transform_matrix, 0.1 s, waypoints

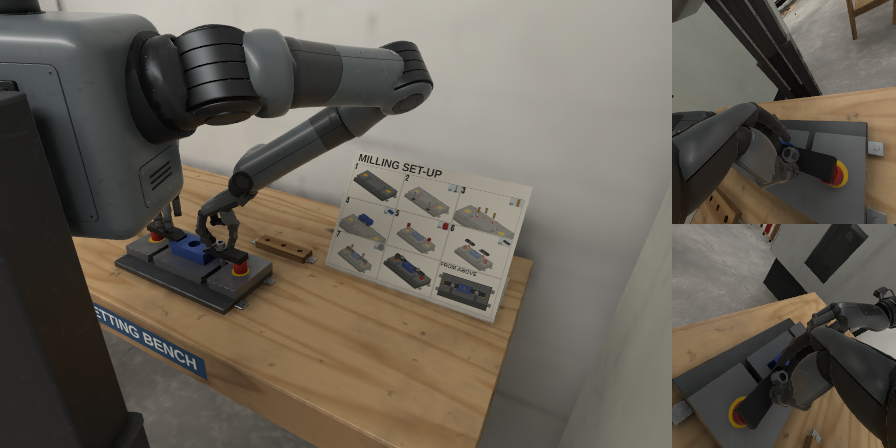R 379 -71 107, 0 0 -100, 9 100 0, 33, tips 17 22 124, 26 72 124, 6 72 125, -13 41 66. L 449 90 109, 0 0 -100, 94 35 0, 33, tips 17 -22 123, 26 -72 125, 6 -72 125, -13 -40 67. Base. Camera -446 -421 637, 87 9 -49, 11 -99 2
right matrix: -0.996 0.093 0.001 0.379 0.093 0.996 -0.001 -0.071 -0.001 -0.001 -1.000 0.107; gripper: 0.033; thumb: 0.017 0.022 0.124; index: 0.026 0.072 0.124; middle: 0.006 0.072 0.125; ring: -0.013 0.041 0.066
left matrix: -0.353 0.936 0.000 0.449 0.936 0.353 -0.003 0.090 -0.003 -0.001 -1.000 0.109; gripper: 0.033; thumb: 0.017 -0.022 0.123; index: 0.026 -0.072 0.125; middle: 0.006 -0.072 0.125; ring: -0.013 -0.040 0.067
base: 0.000 0.000 0.000

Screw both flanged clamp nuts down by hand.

right matrix: -1.000 -0.016 0.003 0.379 -0.016 1.000 -0.002 -0.072 -0.003 -0.002 -1.000 0.107; gripper: 0.034
left matrix: -0.423 0.906 0.002 0.449 0.906 0.423 -0.004 0.091 -0.004 0.000 -1.000 0.108; gripper: 0.034; thumb: 0.016 -0.021 0.123; index: 0.026 -0.073 0.125; ring: -0.013 -0.040 0.066
base: 0.000 0.000 -0.001
